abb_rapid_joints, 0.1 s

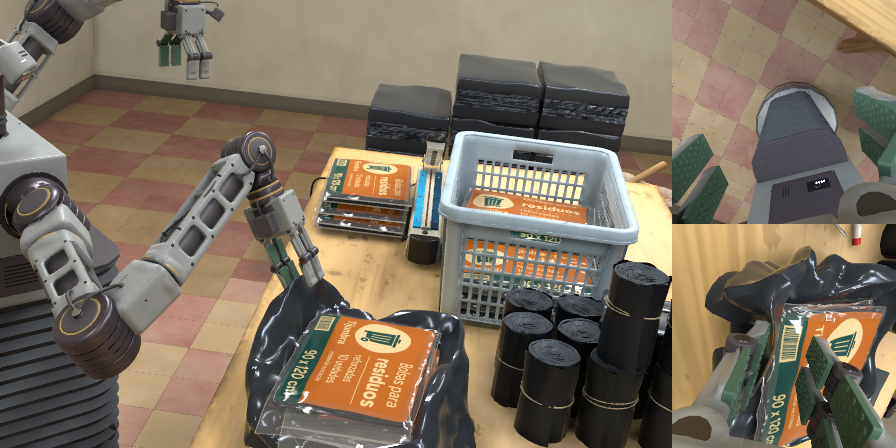R joints -55 72 89 128 69 -114 -23, 357 -603 1000, 25 -44 -86, 43 -75 51, 35. L joints 138 12 -90 73 -46 111 -111, 428 -35 1224, 0 0 -100, 0 -100 0, 112. Torso joints 156. Camera -542 -1803 1713, 58 72 -38, 80 -60 8
T_ROB_R: MoveAbsJ [-55.1,71.7,89.0,127.5,68.7,-113.9,-23.0], vmax, fine, tool0;
T_ROB_R: g_MoveTo 34.9;
T_ROB_L: MoveAbsJ [138.1,12.4,-90.2,73.2,-45.9,111.2,-110.6], vmax, fine, tool0;
T_ROB_L: g_MoveTo 112.0;
Set_torso [155.5];

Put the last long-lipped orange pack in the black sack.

T_ROB_R: MoveAbsJ [-55.0,71.8,89.1,127.5,68.9,-114.1,-22.9], vmax, fine, tool0;
T_ROB_R: g_MoveTo 34.8;
